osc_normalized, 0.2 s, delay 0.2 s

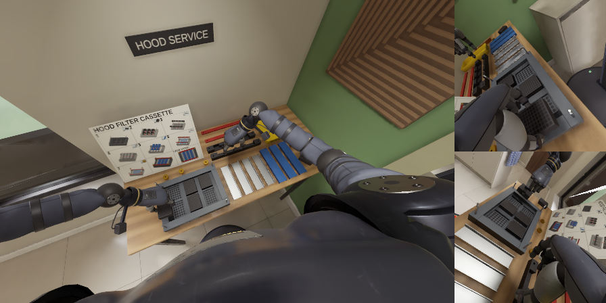R 476 -169 139, 0 0 -100, -7 100 0, 42, tips 15 8 124, 15 86 125, 6 44 74, -10 40 66, -22 39 60. L 328 188 85, -7 8 -99, -5 100 8, 32, tips 15 -14 124, 15 -79 125, 6 -45 63, -10 -41 57, -22 -42 51. Base. Head -18 58. Camera 115 -21 747, 50 -16 -85, -31 -95 0

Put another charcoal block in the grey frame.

[0.000, 0.000, 0.000, 0.000, 0.000, 0.000, 0.14, 0.000, 0.000, 0.000, 0.000, 0.000, 0.000, 0.000, 0.000, 0.000, 0.000, 0.000, 0.000, 0.000, 0.000, 0.000, -0.001, -0.051, -0.042, 0.006, 0.005, 0.001, 0.64, 0.000, 0.000, 0.000, 0.000, 0.000, 0.000, 0.000, 0.000, 0.000, 0.000, -0.011, -0.004, 0.000, 0.000, 0.000, 0.000, 0.000, 0.000, 0.000, 0.000]
